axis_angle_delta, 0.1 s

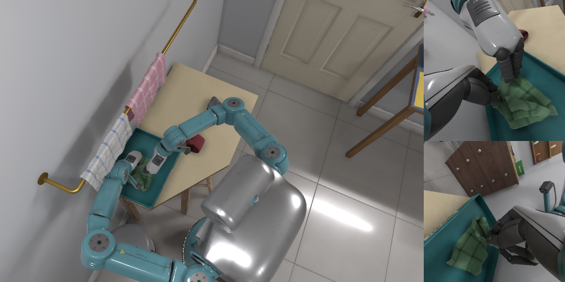R 485 -7 907, 39 6 -92, -13 99 1, 0, tips 15 39 125, 21 50 125, 4 47 126. L 540 20 902, 9 1 -100, -26 96 -1, 0, tips 14 -39 126, 22 -50 125, 4 -51 126. Base. Camera 122 270 2213, 16 -38 -91, -82 -57 10

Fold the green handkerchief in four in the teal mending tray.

right position: 0.4 -1.4 -1.1; rotation: 0.89 0.04 0.46 3.3; gripper: 0.0; thumb: 0.1 1.3 -0.5; index: -0.1 -1.0 -0.3; middle: 0.1 -0.4 -0.3
left position: 0.3 -1.2 -1.0; rotation: 0.98 0.17 0.10 4.9; gripper: 0.0; thumb: 0.3 -1.6 -0.5; index: -0.2 1.0 -0.3; middle: 0.0 0.4 -0.2
base: 0.0 0.0 0.0
